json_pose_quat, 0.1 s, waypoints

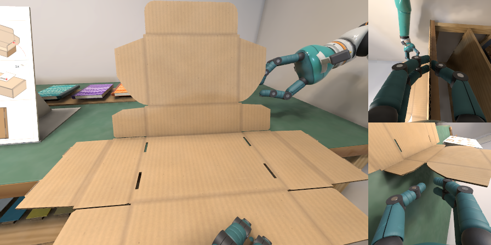R 522 -276 949, 13 88 -45, 36 38 85, 15, tips 0 -17 146, 12 15 147, -12 15 147. L 254 -97 856, 53 -85 -2, -1 2 -100, 0, tips 0 8 145, 12 -6 145, -12 -5 147. Base. Head -9 30. Camera 197 -15 1050, 85 -14 -50, -16 -99 0
{"right": {"position": [0.522, -0.276, 0.949], "rotation": [0.040, -0.190, -0.831, -0.522], "gripper": 0.015, "thumb": [0.000, -0.017, 0.146], "index": [0.012, 0.015, 0.147], "middle": [-0.012, 0.015, 0.147]}, "left": {"position": [0.254, -0.097, 0.856], "rotation": [0.191, -0.197, 0.688, -0.672], "gripper": 0.000, "thumb": [0.000, 0.008, 0.145], "index": [0.012, -0.006, 0.145], "middle": [-0.012, -0.005, 0.147]}, "base": [0.000, 0.000, 0.000], "head": [-0.165, 0.522]}

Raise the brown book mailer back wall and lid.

{"right": {"position": [0.522, -0.276, 0.948], "thumb": [0.000, -0.016, 0.145], "index": [0.012, 0.016, 0.146], "middle": [-0.012, 0.015, 0.146]}, "left": {"position": [0.265, -0.098, 0.855], "rotation": [0.216, -0.222, 0.681, -0.664], "thumb": [0.000, -0.019, 0.128], "index": [0.012, 0.014, 0.135], "middle": [-0.012, 0.019, 0.133]}, "head": [-0.163, 0.521]}
